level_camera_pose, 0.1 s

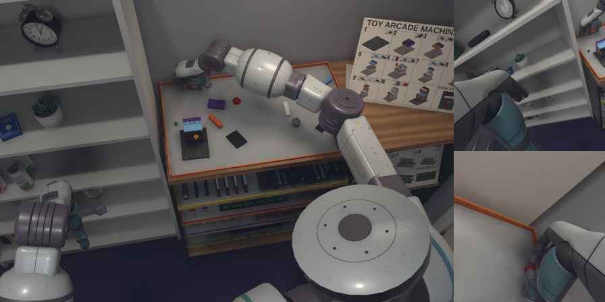R -143 1169 1072, 3 98 18, -94 -3 33, 2, tips 24 41 133, 27 73 135, 9 54 80. L -370 908 406, 0 100 0, 47 0 -88, 119, tips 21 14 152, 30 -130 154, 6 -130 154. Camera 1183, 0 83 55, 100 0 0
R464792518503598518406497533002t500500500i500500500m500500500 L407727352500600500547500412119t500500500i500500500m500500500

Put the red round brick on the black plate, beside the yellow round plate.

R464791518503598518406497533000t501504498i501496498m500501498
